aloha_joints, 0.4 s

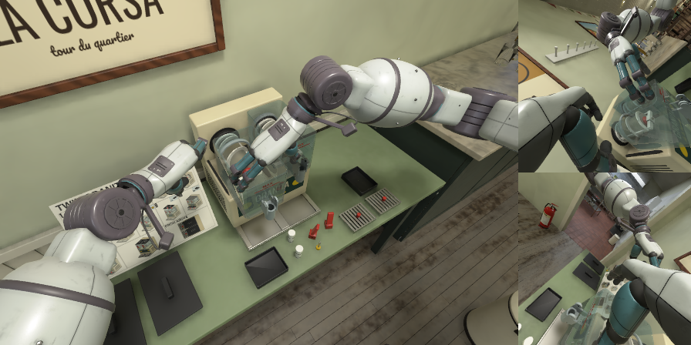R joints 70 32 -63 115 73 -70 -21, 555 80 378, 20 2 -98, -3 100 2, 119, tips 21 -23 147, 30 140 148, 6 140 149. L joints 38 69 -35 117 99 -25 -47, 641 244 404, 53 -31 -79, -34 77 -53, 28, tips 24 -24 133, 25 -92 135, 8 -54 92. Torso joints 560. Base. Camera 189 301 869, 58 -31 -75, -50 -87 -2
[0.664, 1.213, -0.616, 2.035, 1.729, -0.433, -0.818, 0.24, 0.024, -0.024, 0.133, 0.025, -0.092, 0.135, 0.008, -0.054, 0.092, 1.223, 0.555, -1.102, 2.012, 1.279, -1.217, -0.364, 1.00, 0.021, -0.023, 0.147, 0.030, 0.140, 0.148, 0.006, 0.140, 0.149, 0.560, 0.000, 0.000, 0.000]

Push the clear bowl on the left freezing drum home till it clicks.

[0.666, 1.212, -0.617, 2.034, 1.726, -0.434, -0.815, 0.24, 0.024, -0.024, 0.133, 0.025, -0.092, 0.134, 0.008, -0.054, 0.092, 1.119, 0.617, -1.168, 2.183, 0.992, -1.109, -0.377, 0.94, 0.021, -0.008, 0.153, 0.030, 0.122, 0.155, 0.006, 0.121, 0.154, 0.560, 0.000, 0.000, 0.000]
